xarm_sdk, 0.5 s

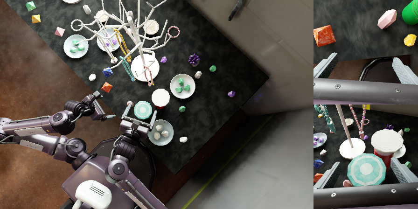R 430 125 226, 74 37 -56, 45 -89 0, 99. L 315 281 61, 39 -19 -90, -17 -98 13, 110. Camera 413 19 1161, 8 9 -99, 71 -71 0
right.set_servo_cartesian([429.6, 125.2, 225.6, 179.9, -55.7, 26.7])
right.set_gripper_position(764)
left.set_servo_cartesian([315.2, 281.1, 61.4, 171.5, -24.4, -6.2])
left.set_gripper_position(850)

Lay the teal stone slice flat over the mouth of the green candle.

right.set_servo_cartesian([400.6, 98.7, 283.1, 179.8, -55.6, 26.8])
right.set_gripper_position(849)
left.set_servo_cartesian([315.2, 281.1, 61.4, 171.6, -24.5, -6.2])
